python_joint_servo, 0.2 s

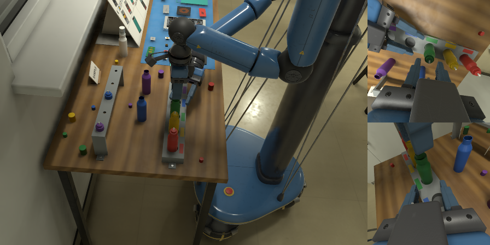R joints -33 -11 76 73 -33 -91, 349 97 66, 30 81 -50, 94 -34 0, 50. L joints -13 -10 112 0 -102 -161, 364 149 150, 0 0 -100, -11 99 0, 36. Torso joints 765. Base. Camera 367 958 891, -3 -67 -74, -100 -4 8
right.servo_j([-0.574, -0.185, 1.318, 1.278, -0.578, -1.589])
right.gripper.move(0.050)
left.servo_j([-0.232, -0.175, 1.949, 0.000, -1.772, -2.802])
left.gripper.move(0.036)
torso.move(0.765)
base.move(0.000, 0.000, 0.000)

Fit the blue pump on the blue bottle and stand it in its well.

right.servo_j([-0.406, -0.243, 1.368, 1.277, -0.720, -1.676])
left.servo_j([-0.219, -0.132, 1.929, 0.000, -1.795, -2.440])
